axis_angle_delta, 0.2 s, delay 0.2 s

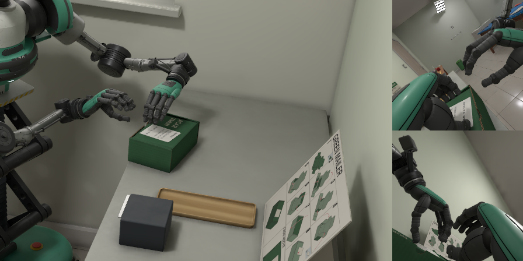R 448 115 122, 97 6 -24, 24 1 97, 31, tips 15 24 124, 21 70 126, 4 70 126, -13 71 122, -28 72 110. L 512 148 104, 2 -47 -88, -8 88 -47, 50, tips 15 -15 125, 21 -79 126, 4 -79 125, -13 -80 122, -28 -82 110. Base. Camera 1374 -1396 975, -37 81 -45, 88 47 11

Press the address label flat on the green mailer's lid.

right position: 0.0 0.0 0.0; gripper: 3.1; thumb: 0.0 0.0 0.0; index: 0.0 -0.1 0.0; middle: 0.0 0.0 0.0; ring: 0.0 0.0 0.0; little: 0.0 0.0 0.0
left position: 0.0 -0.5 -0.1; gripper: 5.0; thumb: 0.0 0.0 0.0; index: 0.0 0.0 0.0; middle: 0.0 0.0 0.0; ring: 0.0 0.0 0.0; little: 0.0 0.0 0.0
base: 0.0 0.0 0.0
